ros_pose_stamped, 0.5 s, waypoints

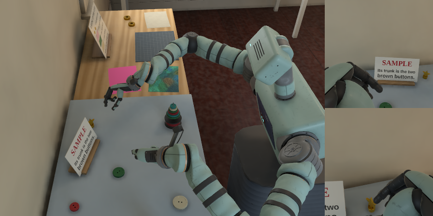R 723 -154 120, 43 57 -70, 80 -60 0, 13, tips 13 21 105, 13 57 105, 5 36 62. L 594 141 182, 8 -74 -67, -99 -11 0, 22, tips 13 -15 104, 13 -64 105, 6 -37 62. Base. Camera 579 839 994, -5 -74 -67, -100 7 -1
right_pose: {position: {x: 0.7228, y: -0.1541, z: 0.1197}, orientation: {x: -0.826, y: -0.410, z: -0.345, w: 0.174}}
right_gripper: {position: 0.0135}
right_thumb: {thumb_x: 0.0127, thumb_y: 0.0208, thumb_z: 0.1047}
right_index: {index_x: 0.0130, index_y: 0.0574, index_z: 0.1054}
right_middle: {middle_x: 0.0053, middle_y: 0.0364, middle_z: 0.0624}
left_pose: {position: {x: 0.5935, y: 0.1407, z: 0.1816}, orientation: {x: 0.680, y: -0.610, z: 0.302, w: 0.274}}
left_gripper: {position: 0.0224}
left_thumb: {thumb_x: 0.0128, thumb_y: -0.0152, thumb_z: 0.1040}
left_index: {index_x: 0.0129, index_y: -0.0639, index_z: 0.1051}
left_middle: {middle_x: 0.0055, middle_y: -0.0365, middle_z: 0.0625}
base: {forward: 0.0000, left: 0.0000, turn_left: 0.000}

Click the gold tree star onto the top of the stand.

right_pose: {position: {x: 0.7863, y: -0.1812, z: 0.0621}, orientation: {x: -0.889, y: -0.263, z: -0.360, w: 0.104}}
right_gripper: {position: 0.0128}
right_thumb: {thumb_x: 0.0130, thumb_y: 0.0214, thumb_z: 0.1041}
right_index: {index_x: 0.0124, index_y: 0.0569, index_z: 0.1058}
right_middle: {middle_x: 0.0053, middle_y: 0.0363, middle_z: 0.0619}
left_pose: {position: {x: 0.5934, y: 0.1408, z: 0.1816}, orientation: {x: 0.679, y: -0.610, z: 0.302, w: 0.274}}
left_gripper: {position: 0.0225}
left_thumb: {thumb_x: 0.0129, thumb_y: -0.0151, thumb_z: 0.1040}
left_index: {index_x: 0.0130, index_y: -0.0634, index_z: 0.1051}
left_middle: {middle_x: 0.0055, middle_y: -0.0366, middle_z: 0.0618}
base: {forward: 0.0000, left: 0.0001, turn_left: 0.000}
